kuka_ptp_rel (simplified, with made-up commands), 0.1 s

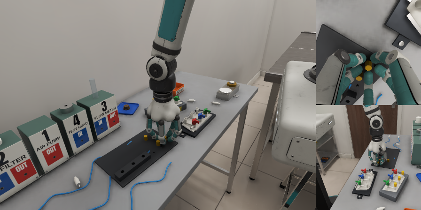R joints -5 38 125 0 17 -141, 466 33 23, 0 0 -100, -83 56 0, 25, tips 0 -21 147, 19 -7 146, 12 16 146, -12 17 147, -19 -6 146. Torso joints 776. Camera 191 502 452, 47 -74 -49, -86 -51 -5

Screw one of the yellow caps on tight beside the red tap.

GRIP(14.8)
SET_thumb({thumb_x 0.0, thumb_y 1.0, thumb_z 0.0})
SET_middle({middle_x -0.5, middle_y -1.0, middle_z 0.0})
SET_little({little_x 1.2, little_y 0.0, little_z 0.1})
